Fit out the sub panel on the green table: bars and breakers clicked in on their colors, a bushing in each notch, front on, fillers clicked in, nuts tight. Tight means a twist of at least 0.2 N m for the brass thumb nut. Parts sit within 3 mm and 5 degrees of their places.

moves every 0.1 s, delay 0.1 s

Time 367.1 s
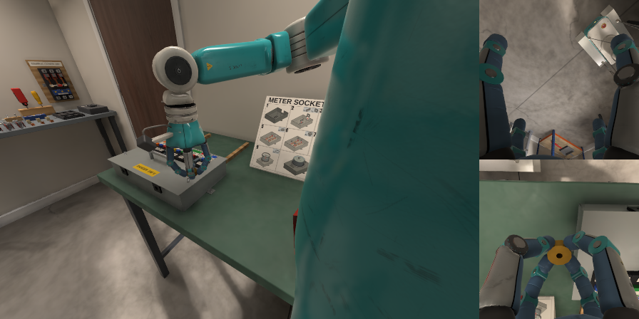C530 R471553331500600500456500590019t500485623i516500623m500517622r484500623e537487357 L383479230501600500550500587126t500573623i573500623m500427623r427500623e399447163 E440530

R487497524501449500500
R487498523501452500500
R490499518500463501500
R494499511500475501500
R497498505501487500500 L501498499
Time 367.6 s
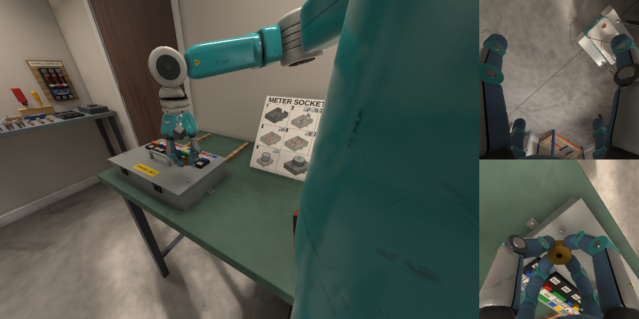C530 R465553342500600499407500536019t500485623i516500623m500517622r484500623e534485357 L383479230501600500550500587126t500573623i573500623m500427623r427500623e399446163 E440530

hold
R501499500
hold
hold
hold
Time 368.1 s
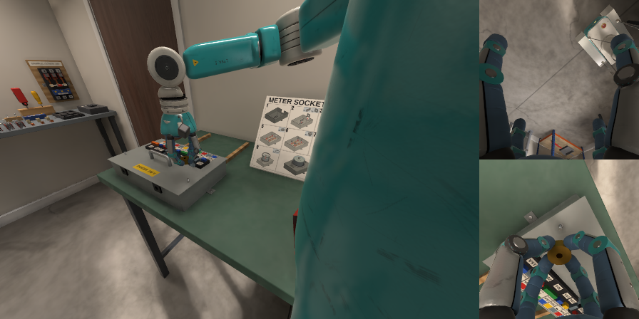C530 R464553343500600500405500532019t500485623i516500623m500517622r484500623e533485357 L383479230501600500550500587126t500573623i573500623m500427623r427500623e399446163 E440530

R500503500499486500500
R499509500498473499500
R499513500498474499500
R499513500499482499500
R500508499500491500500
